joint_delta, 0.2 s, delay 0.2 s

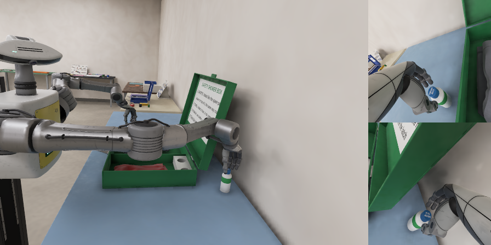R joints 87 27 -75 51 94 -52 -5, 856 -36 117, 0 0 -100, 71 70 0, 46, tips 14 20 134, 25 81 135, 7 82 135, -12 83 132. L joints 112 132 -122 103 -109 55 -136, 386 689 115, 0 -1 -100, -71 -71 1, 45, tips 14 -21 134, 25 -81 136, 6 -82 135, -11 -83 132. Torso joints 624. Base. Camera 464 -874 557, 19 95 -26, 98 -18 8

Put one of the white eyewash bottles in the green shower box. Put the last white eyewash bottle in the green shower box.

R492499498503495508501501t500500500i500499500m500501500r500500500 L505499481501490488510501t500501500i500499500m500500500r500501500 T501 B500500500
